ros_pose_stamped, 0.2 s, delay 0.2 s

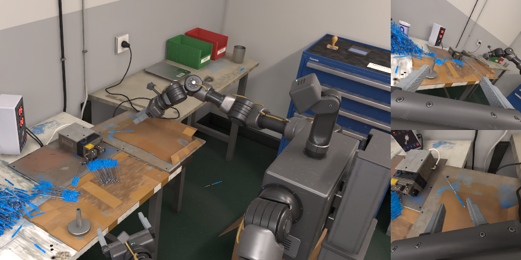R 838 -190 82, 66 34 -67, 46 -89 0, 46. L 426 413 154, 84 -54 -7, -52 -83 19, 110. Camera -143 1115 1019, 40 -76 -51, -85 -52 11
right_pose: {position: {x: 0.8384, y: -0.1900, z: 0.0816}, orientation: {x: -0.888, y: -0.215, z: -0.396, w: 0.094}}
right_gripper: {position: 0.0456}
left_pose: {position: {x: 0.4263, y: 0.4134, z: 0.1542}, orientation: {x: 0.718, y: -0.138, z: 0.632, w: 0.256}}
left_gripper: {position: 0.1100}

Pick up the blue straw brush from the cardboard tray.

right_pose: {position: {x: 0.8626, y: -0.1768, z: 0.0275}, orientation: {x: -0.888, y: -0.216, z: -0.395, w: 0.095}}
left_pose: {position: {x: 0.4265, y: 0.4135, z: 0.1536}, orientation: {x: 0.718, y: -0.138, z: 0.632, w: 0.256}}
